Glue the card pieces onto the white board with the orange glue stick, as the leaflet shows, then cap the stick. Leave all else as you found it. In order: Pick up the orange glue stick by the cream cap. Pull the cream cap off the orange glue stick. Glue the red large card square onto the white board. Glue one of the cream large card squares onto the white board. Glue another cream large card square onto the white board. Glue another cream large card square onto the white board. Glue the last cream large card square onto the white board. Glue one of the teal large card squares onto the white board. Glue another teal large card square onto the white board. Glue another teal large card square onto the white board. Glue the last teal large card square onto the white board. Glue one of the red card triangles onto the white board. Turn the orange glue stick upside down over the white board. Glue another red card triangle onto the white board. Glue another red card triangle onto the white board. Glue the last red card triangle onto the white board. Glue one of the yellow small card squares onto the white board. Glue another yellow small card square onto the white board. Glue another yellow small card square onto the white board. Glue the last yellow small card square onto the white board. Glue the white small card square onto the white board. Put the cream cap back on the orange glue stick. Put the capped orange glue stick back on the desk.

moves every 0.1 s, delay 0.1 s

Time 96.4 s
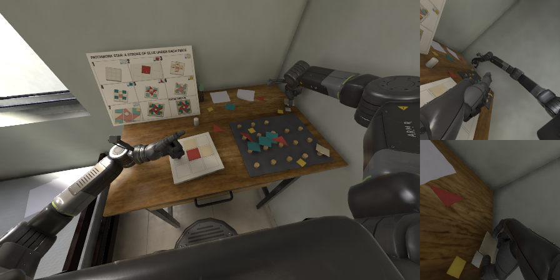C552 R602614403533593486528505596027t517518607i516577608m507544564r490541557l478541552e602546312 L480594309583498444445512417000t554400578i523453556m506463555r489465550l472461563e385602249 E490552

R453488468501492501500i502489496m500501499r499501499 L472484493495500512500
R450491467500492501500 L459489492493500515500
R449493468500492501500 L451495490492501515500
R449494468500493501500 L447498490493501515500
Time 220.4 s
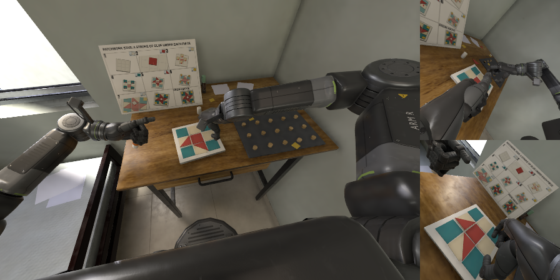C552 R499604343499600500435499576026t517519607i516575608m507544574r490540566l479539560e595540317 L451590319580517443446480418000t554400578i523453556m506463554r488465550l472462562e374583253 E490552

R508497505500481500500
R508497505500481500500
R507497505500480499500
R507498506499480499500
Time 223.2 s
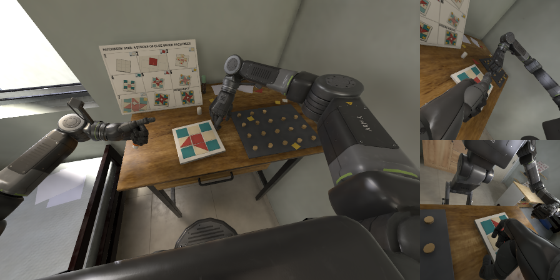C552 R514608356504600496444499417026t517519607i516575608m507544574r490540566l479539559e575553325 L451590319580517443446480418000t554400578i523453556m506463554r488465550l472462562e375583252 E490552

hold
hold
B508500500
B521500500
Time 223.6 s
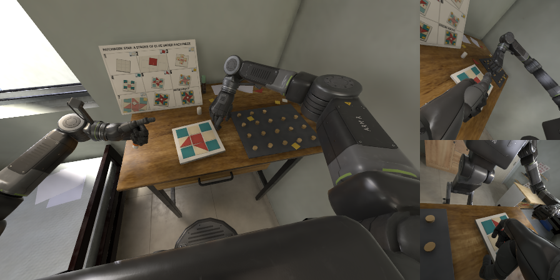C552 R514608356504600497444499417026t517519607i516575608m507544574r490540566l479539559e575553325 L451590319580517443446480418000t554400578i523453556m506463554r488465550l472462562e374583252 E490552

B533500500
B542500501
B544500501
B540500501
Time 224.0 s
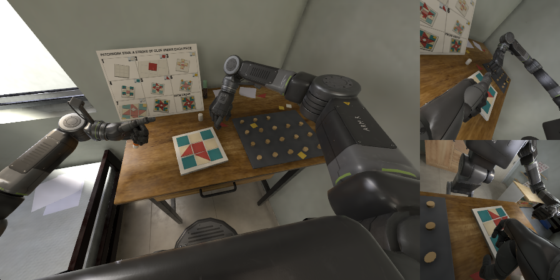C552 R514609356504600496444499417026t517519607i516575608m507544574r490540566l479539559e574553325 L451590319580517443446479418000t554400578i523453556m506463554r488465550l472462562e375583252 E490552

B530501500
B516501500
hold
hold
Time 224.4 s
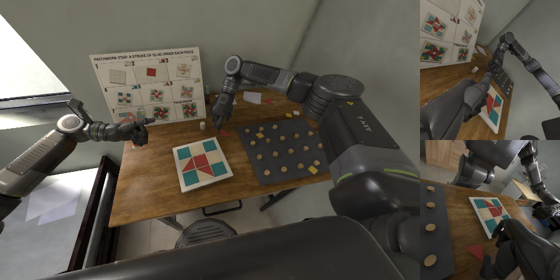C552 R514608354504600496444499417026t517519607i516575608m507544574r490540566l479539559e577553323 L451590317580517443446479418000t554400578i523453556m506463554r488465550l472462562e374583249 E490552

hold
hold
hold
hold
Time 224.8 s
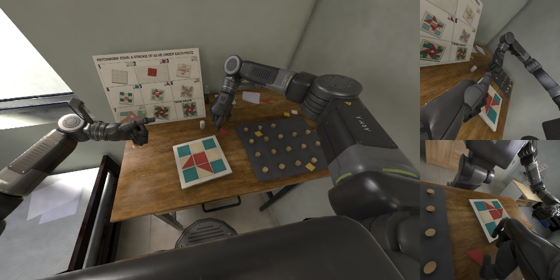C552 R514608357504600497444499417026t517519607i516575608m507544574r490540566l479539559e574553326 L450590319580517443446480418000t554400578i523453556m506463554r488465550l472462562e374583253 E490552

hold
hold
hold
hold
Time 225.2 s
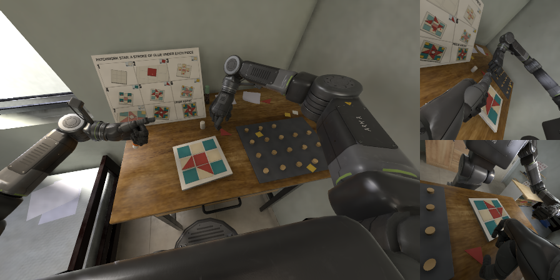C552 R514608356504600497444500417026t517519607i516575608m507544574r490540566l479539559e575553325 L451590319580517443446480418000t554400578i523453556m506463554r488465550l472462562e374583252 E490552

hold
Le498495502
Le495488502
Le494484502
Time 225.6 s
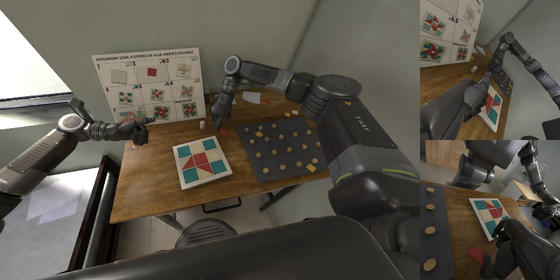C552 R514608356504600497444499417026t517519607i516575608m507544574r490540566l479539559e575553325 L451590319580517443446479418000t554400578i523453556m506463554r488465550l472462562e374581252 E490552

Le494481503
Le494481503
Le495482504
Le496485503
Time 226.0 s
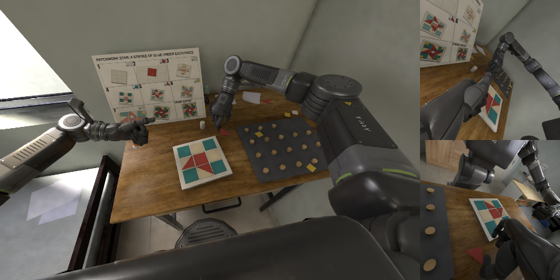C552 R514608356504600497444499417026t517519607i516575608m507544574r490540566l479539559e575553325 L451590319580517443446480418000t554400578i523453556m506463554r488465550l472462562e371574254 E490552

hold
hold
hold
R501508500
R500517501499500500500
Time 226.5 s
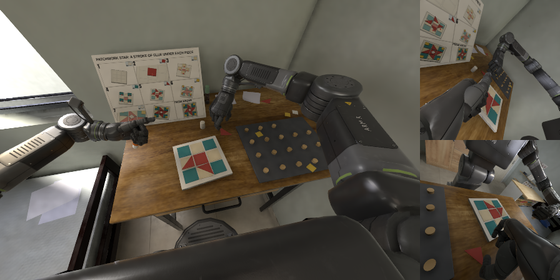C552 R514608356504600497444500417026t517519607i516575608m507544574r490540566l479539559e575553325 L451590319580517443446480418000t554400578i523453556m506463554r488465550l472462562e371571254 E490552

R500515500
hold
hold
hold
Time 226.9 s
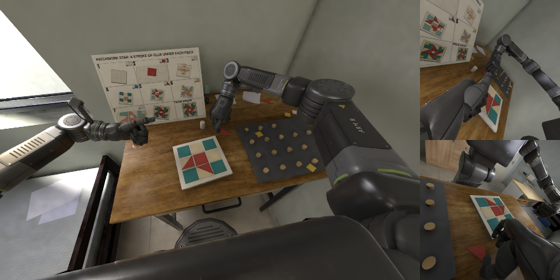C552 R514613356504600495444499417026t517519607i516575608m507544574r490540566l479539559e573556325 L451590319580517443446480418000t554400578i523453556m506463554r488465550l472462562e371571254 E490552

hold
hold
R501499500
R501499501
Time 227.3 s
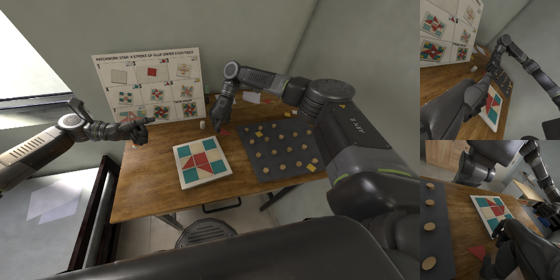C552 R514613357504600496444499417026t517519607i516575608m507544574r490540566l479539559e574556326 L451590319580517443446480418000t554400578i523453556m506463554r488465550l472462562e371572254 E490552

hold
hold
hold
R501512499501500500500
R501523500502500499500
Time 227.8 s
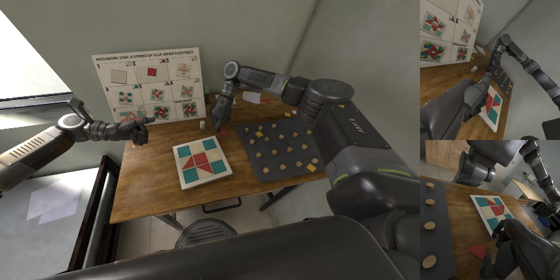C552 R514613357504600496444499417026t517519607i516575608m507544574r490540566l479539559e573556326 L451590319580517443446480418000t554400578i523453556m506463554r488465550l472462562e371571254 E490552

R502525500
R502518499
R502511499e498503500
R501506499
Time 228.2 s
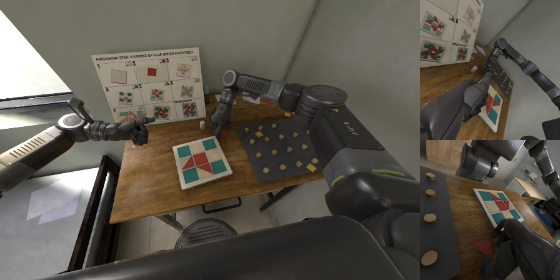C552 R514622357505600497444501417026t517519607i516575608m507544574r490540566l479539559e572560325 L451590319580517443446480418000t554400578i523453556m506463554r488465550l472462562e371571254 E490552

Ri500501500
hold
hold
Rt500505500i500495500
hold
